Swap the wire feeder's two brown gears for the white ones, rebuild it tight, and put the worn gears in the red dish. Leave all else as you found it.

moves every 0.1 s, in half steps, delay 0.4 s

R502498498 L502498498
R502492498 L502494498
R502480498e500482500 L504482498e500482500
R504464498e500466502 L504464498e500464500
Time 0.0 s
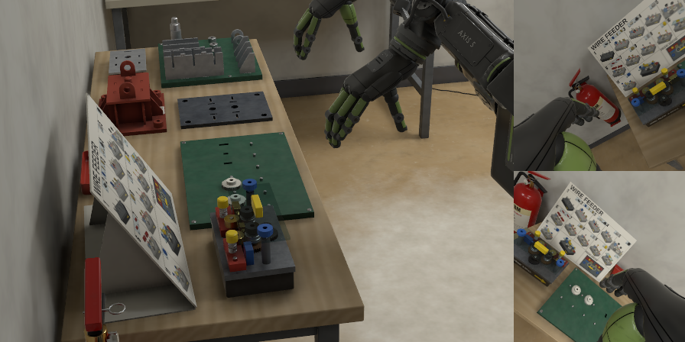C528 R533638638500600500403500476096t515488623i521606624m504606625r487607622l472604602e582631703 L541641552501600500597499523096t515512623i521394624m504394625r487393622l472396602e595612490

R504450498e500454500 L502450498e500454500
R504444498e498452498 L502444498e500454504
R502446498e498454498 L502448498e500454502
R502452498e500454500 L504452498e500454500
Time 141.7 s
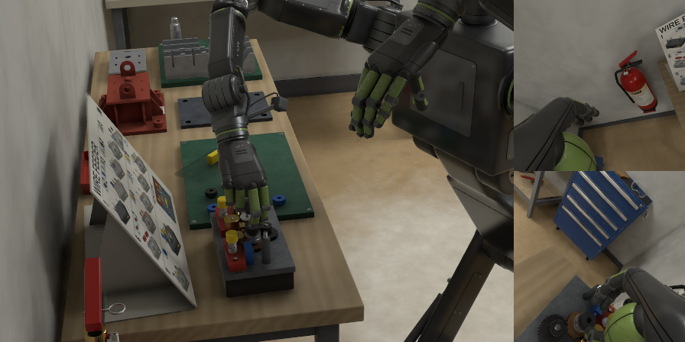C528 R494691573500600500533500405029t515525624i523569625m506569625r490540566l479539559e488612664 L545620520501600501584499554096t515512623i521394624m504394625r487393622l472396602e622605494

R501520503
R501518503
R501514503
R501508503
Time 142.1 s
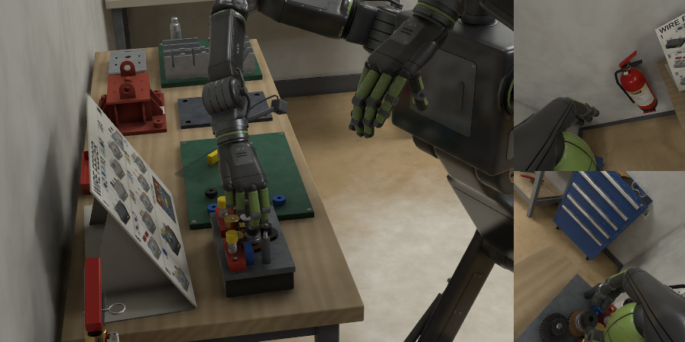C528 R494694573500600500532500405029t515525624i523569625m506569625r490540566l479539559e488613663 L545620520501600501584499554096t515512623i521394624m504394625r487393622l472396602e622605494

hold
hold
hold
Rt500504500i500497500m500495500
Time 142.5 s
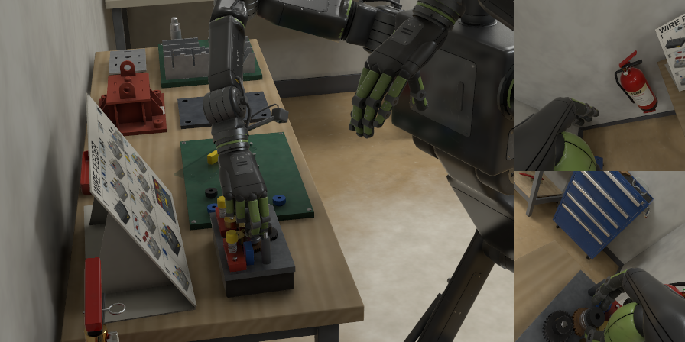C528 R494697573500600500532500405029t515525624i523569625m506569625r490540566l479539559e487615663 L545620520501600501584499554096t515512623i521394624m504394625r487393622l472396602e622605494

hold
Rt500504500
Rt500503500i500497500m500497500
Rt500499500i500497501m501500500
hold
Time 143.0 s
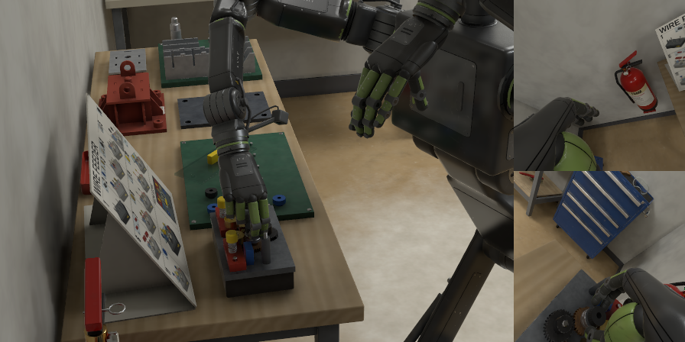C528 R494698573500600500532500405024t515527624i523567625m506565625r490540566l479539559e487615663 L545620520501600501584499554096t515512623i521394624m504394625r487393622l472396602e622605494

Rt501509498i500498499m500495498r500500499
Rt503527491i499490496m499487495r500500497l500500498
Rt503530489i498487495m499485494
Rt503527490i498488496r500500497l501500497
R502496501500498500500t503525490r500500497
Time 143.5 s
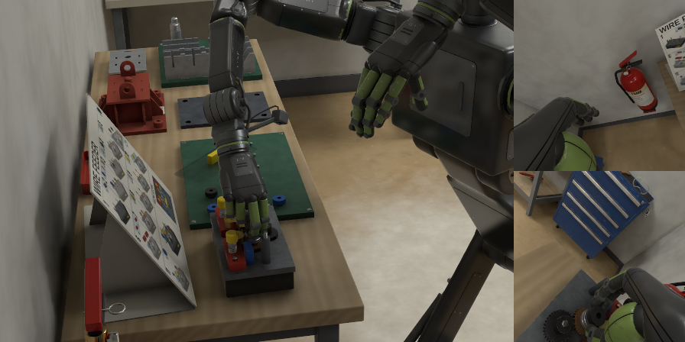C528 R494698573500600500532500405023t515527624i523564626m507565625r490540566l479539559e487615663 L545620520501600501584499554096t515512623i521394624m504394625r487393622l472396602e622605494

R502496501500494500500t503524491l501501498
R502496501500486500500t503522492i499490497m500488495r500500497l500500498
R502496501500476500500t503521493l500500498
R504496502500460500500t502519493i499491497m500490496r500501497l500500498
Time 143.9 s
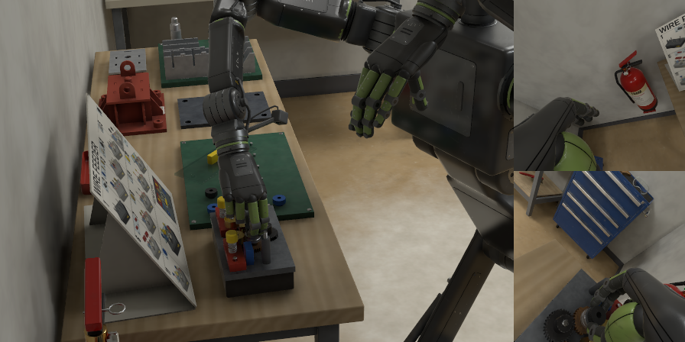C528 R494698574500600500532500405017t515531624i523563625m506563625r490540563l479539557e487615663 L545620520501600501584499554096t515512623i521394624m504394625r487393622l472396602e622605494

R503496503500440500500m499490496r500501497l500501498
R503498503500420500500t500519493l500501498
R501498503500400500500t500518494i498492497r500501498
R501496503502386501500
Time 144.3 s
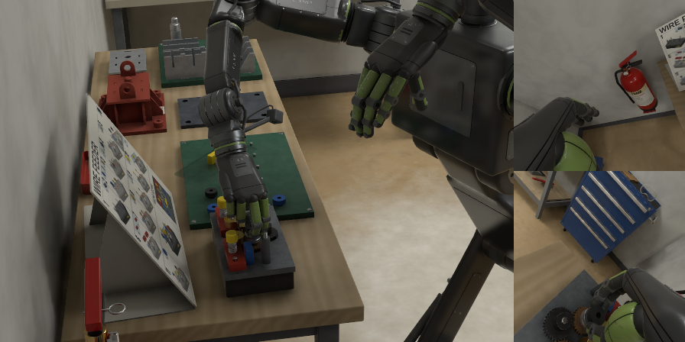C528 R494698573500600500545500411018t516531624i524564625m507563625r490540560l479540554e486621663 L545620520501600501584499554096t515512623i521394624m504394625r487393622l472396602e622605494

R501496503502382501500t500521493i498490497m500489496r500501499l500501499
R501496503502382501500t500523492i499489497m500488495r500502499
R501496503502384501500
R499496502502382501500
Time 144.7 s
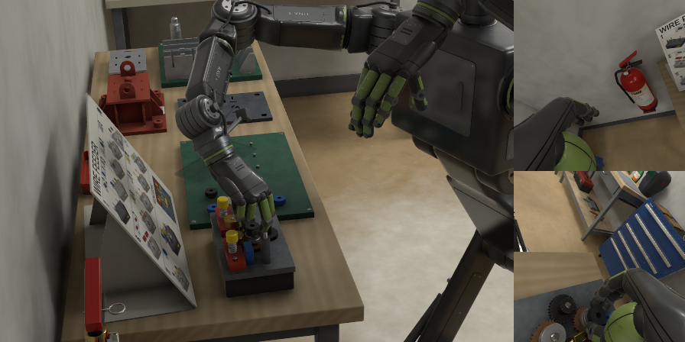C528 R493698573500600499589500455018t516531624i524564625m506563625r490541557l478541552e485630649 L545620520501600501584499554096t515512623i521394624m504394625r487393622l472396602e622605494

R499496502502382501500t500521492i498490497m500489495
R499496502501380503500t499519493i498491497m500490495e534484436
R499496502501382503500t499518494m500491496
R499496502501382503500t499517494i498492497
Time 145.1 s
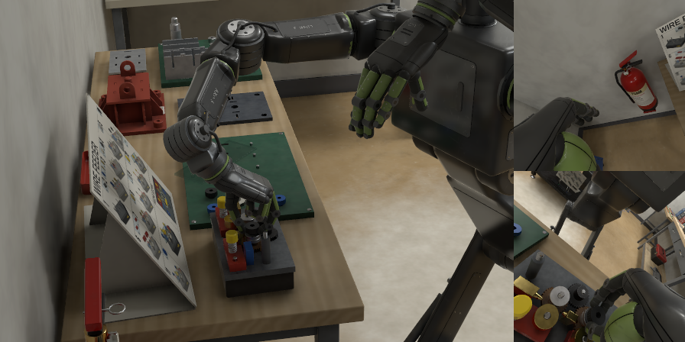C528 R493698573501600499592500539017t516531624i524563625m506563625r490543556l478542551e491633628 L545620520501600501584499554096t515512623i521394624m504394625r487393622l472396602e622605494

R499496502501384503500
R499496502499382502500t498518494
R499496502499380502500t499520493i499489497m500489495
R500496500499382502500t499523491i499488496m500487494e495452526
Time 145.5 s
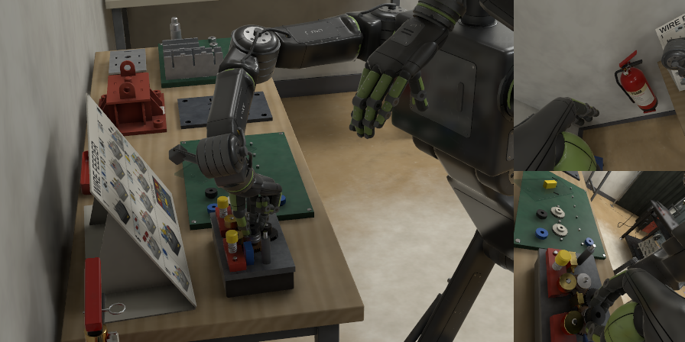C528 R493698573502600499530500596018t516531624i524564625m506563625r490543556l478542551e496629618 L545620520501600501584499554096t515512623i521394624m504394625r487393622l472396602e622605494

R500496500499384502500
R500496500499384502500
R500496500500384500500t502523492i498490497
R502496501500384500500
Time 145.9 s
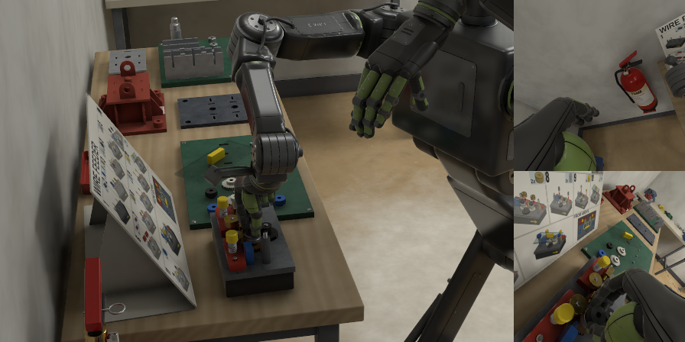C528 R493698573502600500445501584018t515531624i524564625m506564625r490543556l478542551e495621622 L545620520501600501584499554096t515512623i521394624m504394625r487393622l472396602e622605494

R502496501500382500500t504522492i498492498m499487495
R501496503498382499500t504521493m499488495
R503496503498382499500t504520494i499493498m499489496e483494604
R503496503498390499500t503518494i499494498m500490496
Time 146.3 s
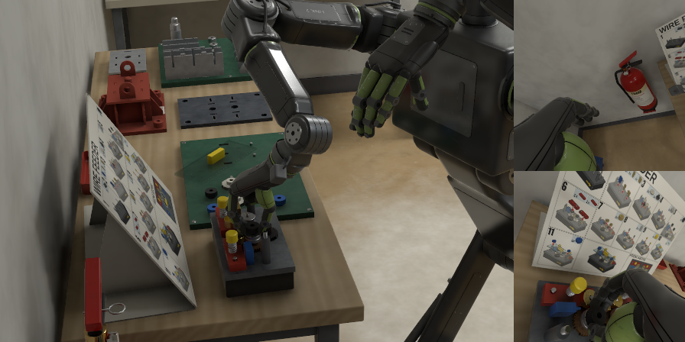C528 R493698573501600501401501514017t512531624i524563624m507564625r490543556l478542551e491614635 L545620520501600501584499554096t515512623i521394624m504394625r487393622l472396602e622605494

R504496502498400499500t502517494m500491496
R504498502498412499500t501515495i499495498e507478544
R504496502497442501500t501516495i499494498
Rt501520494i499491498m499489496
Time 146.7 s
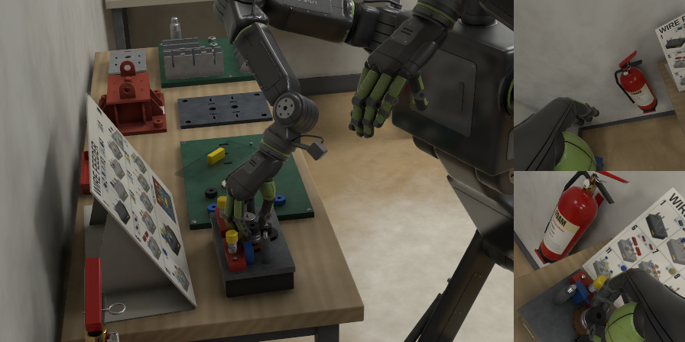C528 R494698573501600501426502433018t514531624i524563625m506563625r490543556l478542551e488613655 L545620520501600501584499554096t515512623i521394624m504394625r487393622l472396602e622605494

R503496499t501524491i498489497m499488495
Rm500487495
Rt501519494i498492498m500490496
R503498499500506500500t501507498i500497499m500496498
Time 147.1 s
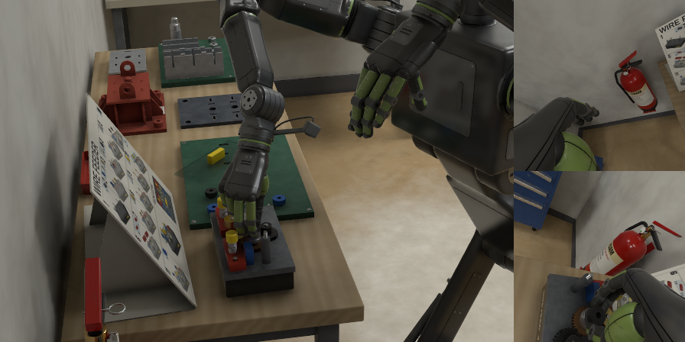C528 R494698573501600500469501405018t515531624i524564625m506563625r490543556l478542551e489609661 L545620520501600501584499554096t515512623i521394624m504394625r487393622l472396602e622605494

R504498500500518500500t500499500i501501500m499501500e492522503
R504498502500548500500t500497500i501503500m500503500
R502498501500578500500t501496500i500505500m500505500
R501498498500598500500
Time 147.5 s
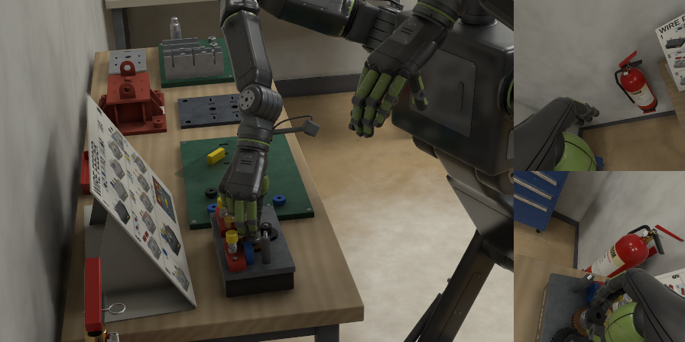C528 R494698573501600500468500405018t515530624i523563625m506563625r490543556l478542551e489610661 L545620520501600501584499554096t515512623i521394624m504394625r487393622l472396602e622605494

R498498499500610500500
R498498499500616500500m500502500r500499502l500499501
R498500499502616501500t500499500r500497503l501497503e520508393
R499500502502616501500i500501500r500499505l500499504
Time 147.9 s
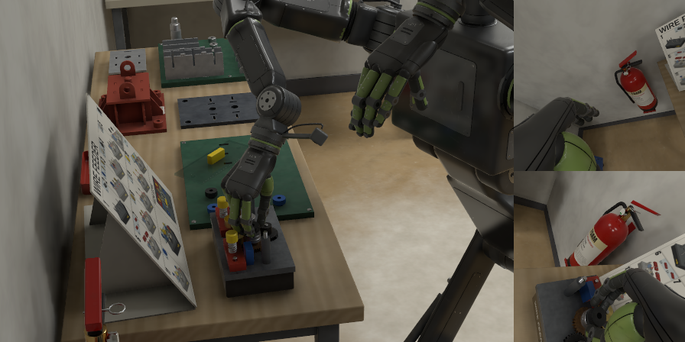C528 R494697573501600500426501432027t515526624i524568625m506568625r490543556l478542551e487615655 L545620520501600501584499554096t515512623i521394624m504394625r487393622l472396602e622605494

R501498503502616501500r500499503l500499503
R502498505501616498500r499501505l500501504e526520424
R500498504501616498500r500499505l501499504
R498498504500616500500r500499505l501499504
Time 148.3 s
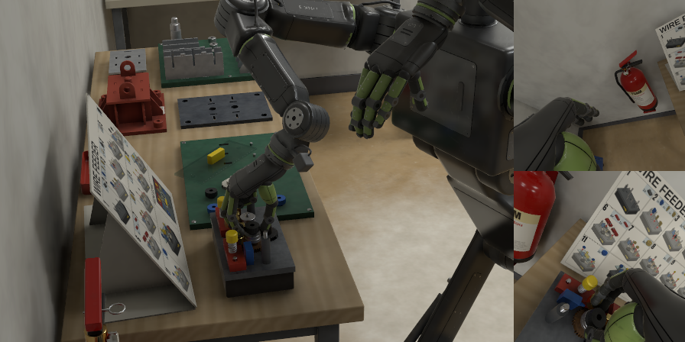C528 R493697572501600500401501511029t515525624i524569625m506569625r490541559l478539554e491618635 L545620520501600501584499554096t515512623i521394624m504394625r487393622l472396602e622605494

R498500504500614500500e515532461
R499498506500614500500
R500498504500614500500
R500498504500614500500e499528497
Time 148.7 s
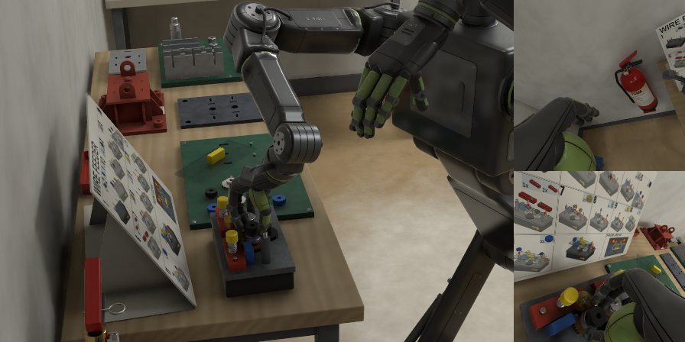C528 R493697572501600499444501583030t515525624i524569625m506569625r490540565l479539559e495623622 L545620520501600501584499554096t515512623i521394624m504394625r487393622l472396602e622605494

R499498506498616499500
R499498506498616499500
R501500507498614499500
R501500507500614500500
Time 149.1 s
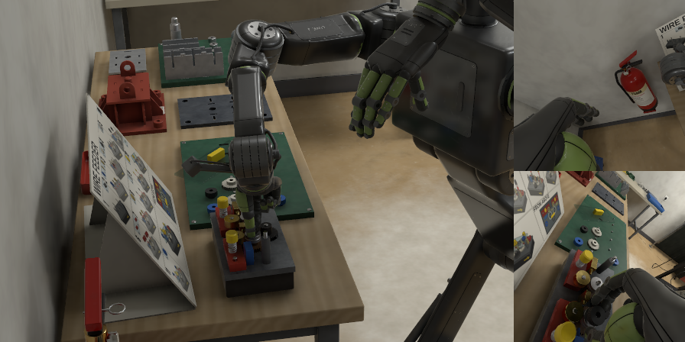C528 R493697573500600500525500597030t515525624i524569625m506569625r490540566l479539559e496629618 L545620520501600501584499554096t515512623i521394624m504394625r487393622l472396602e622605494

R502498505498614499500e467500582
R503498503498614499500
R503496503497616501500
R503498503497616501500
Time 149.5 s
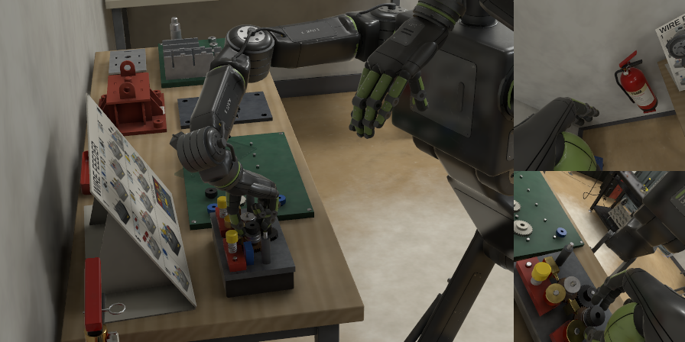C528 R493697573500600500590500544030t515525624i524569625m506569625r490540566l479539559e490633629 L545620520501600501584499554096t515512623i521394624m504394625r487393622l472396602e622605494

R505498504497616501500e491470605
R505498504498610499500
R504496502497600501500
R504496500497588501500
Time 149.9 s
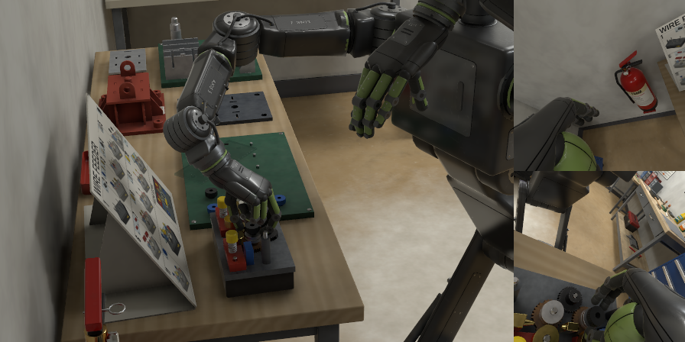C528 R493697573500600500592500461030t515525624i524569625m506569625r490540566l479539559e485630650 L545620520501600501584499554096t515512623i521394624m504394625r487393622l472396602e622605494

R506496502496554500500
hold
hold
hold
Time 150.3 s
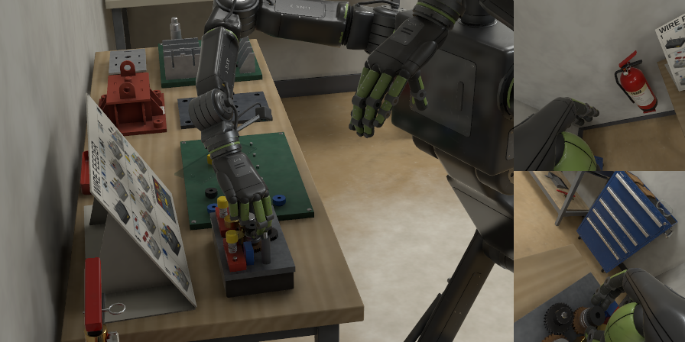C528 R494697573501600501541500409030t515525624i524569625m506569625r490540566l479539559e486619663 L545620520501600501584499554096t515512623i521394624m504394625r487393622l472396602e622605494

hold
R504498502502496501500t500504500i500496500m500495500
R503500503502492501500
R501500503500482500500t500504500i500496500m500495500
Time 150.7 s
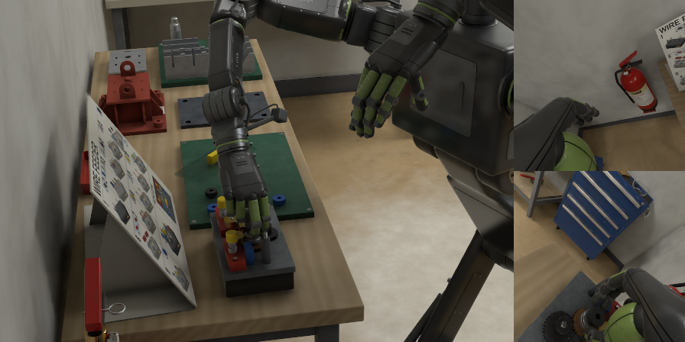C528 R494697573501600499533499405030t515525624i524569625m506569625r490540566l479539559e487617664 L545620520501600501584499554096t515512623i521394624m504394625r487393622l472396602e622605494

R499498502500470500500t500499500i500501500m500499500
R501498503500450500500t501516495i499493498m500492497r500500498l500501499
R501498503500430500500t502525491i498488496m500488494r500500497l501500497
R501500503500408500500t502520493i499490497m500490495
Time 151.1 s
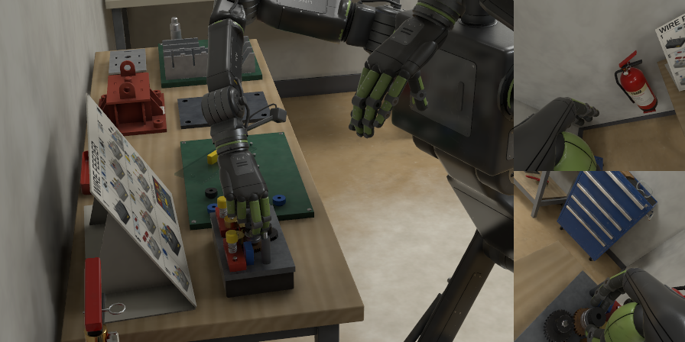C528 R494697573501600500539500408023t515528624i524565625m506565626r490540566l479539559e486619664 L545620520501600501584499554096t515512623i521394624m504394625r487393622l472396602e622605494

R501498503502392501500t502522492i499491497m500488495r500500497l501500497
R501498503502384501500t502524490i498489496m500487494r500500497
R501498503500382500500t501523491i498490497m500487495r500500497l500500498
R501498503500382500500t502525490i498489496m500487494r500500497l500500498
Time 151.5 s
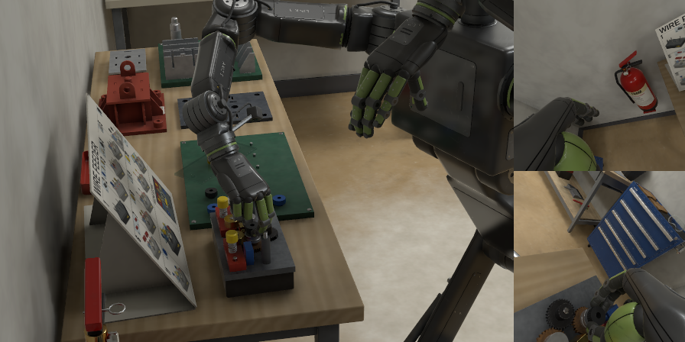C528 R493697573500600500578500438017t516532623i524563624m506564625r490540563l479539557e485629657 L545620520501600501584499554096t515512623i521394624m504394625r487393622l472396602e622605494

R501496503502382501500t502526489i498488496m499486494l500500498e535498393
R501496503502382501500t502527489r500501497l500501498
R501496503501382503500t501525489m500487494l500501498
R501496503501382503500t500524491i498489497m501488495
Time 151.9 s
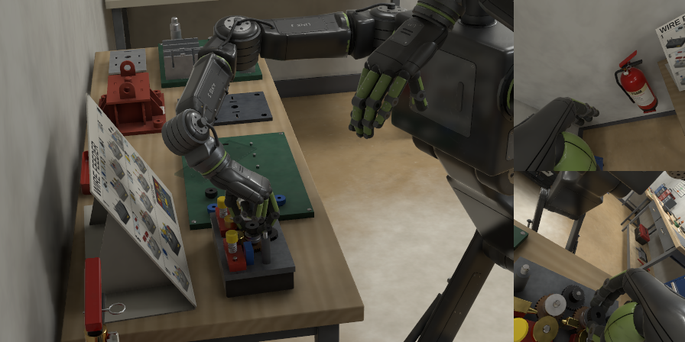C528 R493697573501600498598500518017t516532623i524563624m506564625r490540560l479539554e488633636 L545620520501600501584499554096t515512623i521394624m504394625r487393622l472396602e622605494

R501496503501382503500t499522492i498490497m501489496r499501499l500501499
R499496502501382503500t499521492m500490496
R499498502501382503500t498519493i499491497m500490496l500501499
R500496500501382503500t498516494i499493497m500491496r500501499l500501499
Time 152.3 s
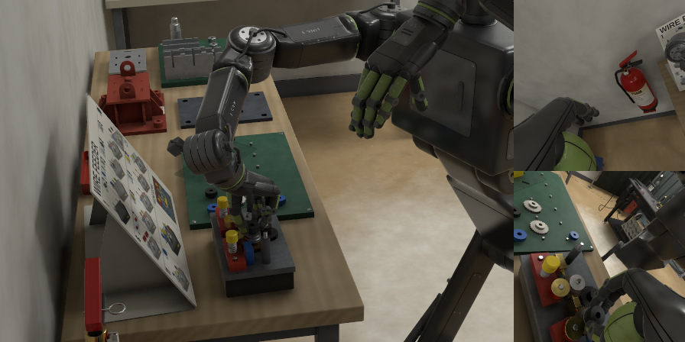C528 R493697573502600499550500587016t517532623i524563624m506563625r491541557l479540552e494631620 L545620519501600501584499554096t515512623i521394624m504394625r487393622l472396602e622605494

R499496502499382502500t498515495i499493498m500491496e497458518
R501498503500382500500t499515495m500491496r500502499
R501496503500384500500t500518494i498492498m500489495
R502496501500382500500t501520493
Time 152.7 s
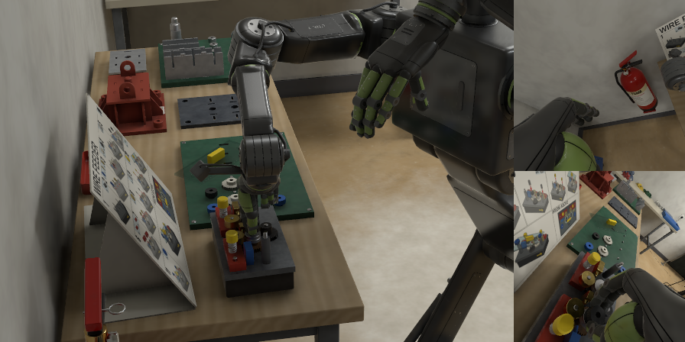C528 R493697573501600500466500594017t516532623i524563624m506564625r490542557l478541551e496625619 L545620520501600501584499554096t515512623i521394624m504394625r487393622l472396602e622605494

R502498501500384500500
R502498501500384500500
R501496503500384500500
R501498503500382500500e482490601
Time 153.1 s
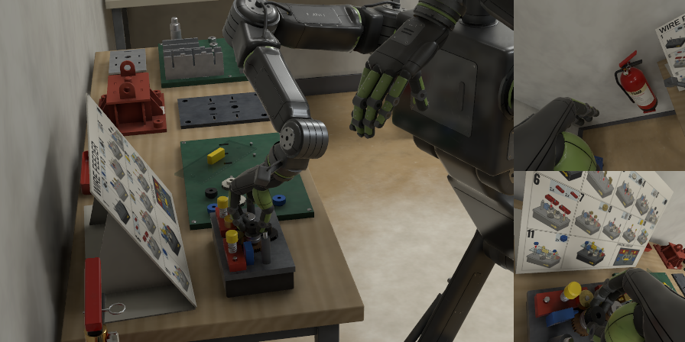C528 R493697573501600501406501534017t515531623i523563625m506564625r490543556l478542551e493617629 L545620520501600501584499554096t515512623i521394624m504394625r487393622l472396602e622605494

R503498503498384499500
R503498503498394499500
R503498503500404500500e503486558
R502498501500426500500
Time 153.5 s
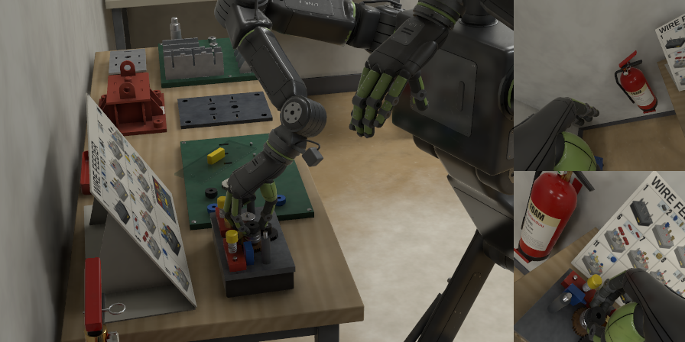C528 R494697573501600502413502450017t515531623i523563625m506564625r490543556l478542551e488613648 L545620520501600501584499554096t515512623i521394624m504394625r487393622l472396602e622605494

R502498501498462499500
hold
hold
R503498499500508500500t501513496i499495498m500493497
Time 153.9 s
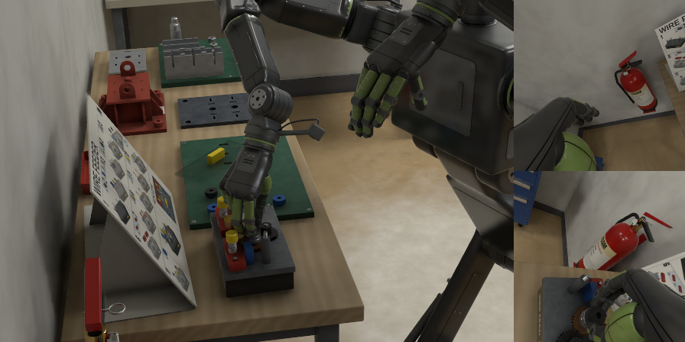C528 R494697573500600501465501406017t515531623i523563625m506564625r490543556l478542551e489611661 L545620520501600501584499554096t515512623i521394624m504394625r487393622l472396602e622605494

R503498499500522500500t500505498i500498499m500497499e493520501
R503498499500552500500t500499500i500501500m500501500
R500498500500580500500t501498500i500503500m500503500
R501498498500598500500t501497500i500504500m500503500
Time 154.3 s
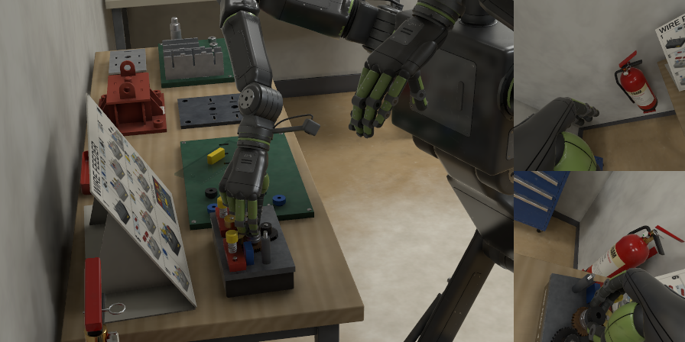C528 R494697573501600501468501405017t515531623i523563625m506564625r490543556l478542551e489611662 L545620520501600501584499554096t515512623i521394624m504394625r487393622l472396602e622605494

R501498498500610500500
R501498498501616503500i500501500
R500498500501618503500t500498500i500501500m500501500r500498504l500499503
R499498502502618501500t500498501i500501501r500499503e526508400
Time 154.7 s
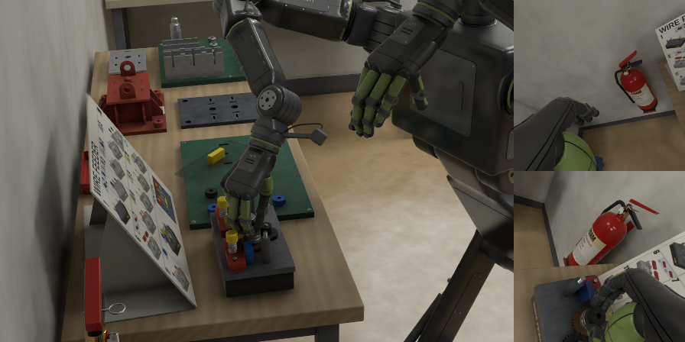C528 R494697573502600501425502434024t514528623i524566624m506567625r490543556l478542551e487616655 L545620520501600501584499554096t515512623i521394624m504394625r487393622l472396602e622605494

R498498504502618501500t500498501i500502501m500501500r500498507l501498506e531506409
R498498504502618501500r500500504l500499503
R501498503500616500500r500500504
R500498504500614500500r500500502l500500502
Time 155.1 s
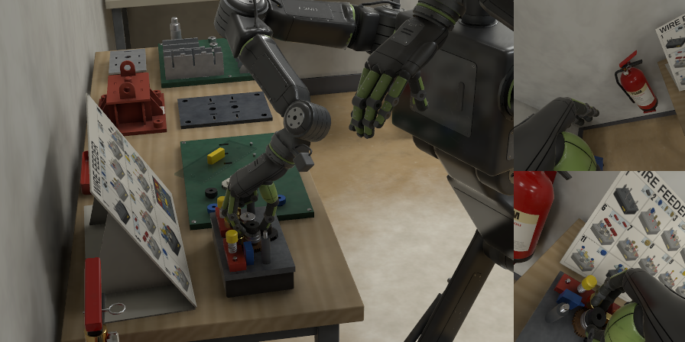C528 R493697572502600500401502513027t514526623i524568625m506568625r490542559l478541553e490618634 L545620520501600501584499554096t515512623i521394624m504394625r487393622l472396602e622605494

R499498506500614500500r500500502e516528459
R500498504500614500500
R500498504500616500500r500499501l501500502
R500500504500616500500r500499501
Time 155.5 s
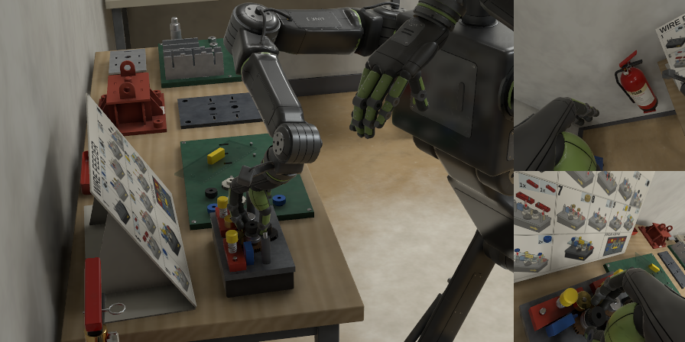C528 R493697572501600500446501584029t514525624i524569625m506569625r490541563l478540556e495624621 L545620520501600501584499554096t515512623i521394624m504394625r487393622l472396602e622605494

R499498506499614502500
R499498506499614502500r500500501
R501500507498616499500e473510552
R501500507498614499500
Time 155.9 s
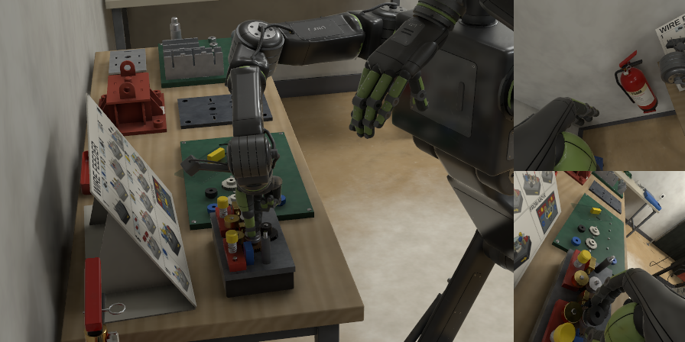C528 R493697573501600500528500596029t514525624i524569625m506569625r490541565l479540559e496630618 L545620520501600501584499554096t515512623i521394624m504394625r487393622l472396602e622605494

R502498505497614501500
R503498503497614501500t501499500
R503496503498616499500
R503496503498614499500
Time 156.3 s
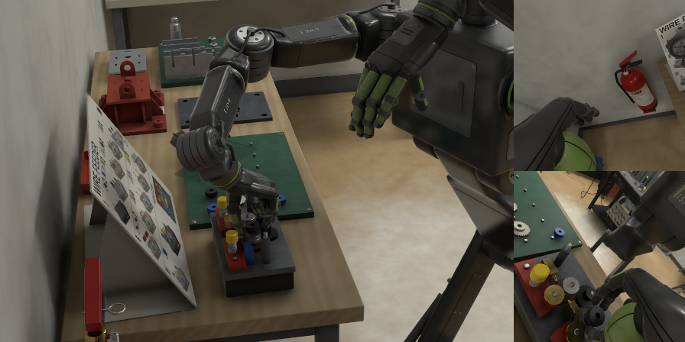C528 R493697573500600500591500542029t514525624i524569625m506569625r490541566l479540559e490633629 L545620520501600501584499554096t515512623i521394624m504394625r487393622l472396602e622605494

R503498503497614501500e493466602
R506498502497610501500
R506496502497602501500
R506496501497584501500
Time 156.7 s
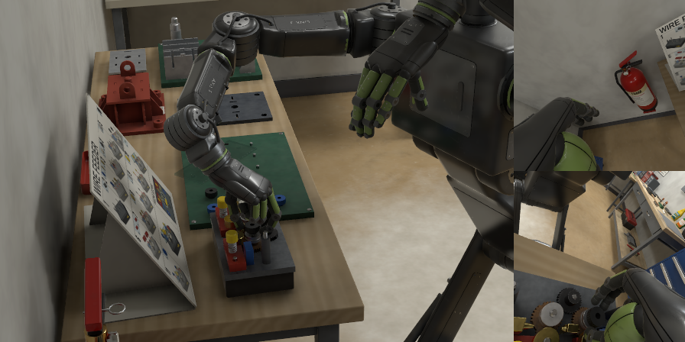C528 R493697573500600501591500459030t515524624i524569625m506569625r490541566l479540559e485631650 L545620520501600501584499554096t515512623i521394624m504394625r487393622l472396602e622605494

R504496500497548501500
R504498502497516501500
hold
hold
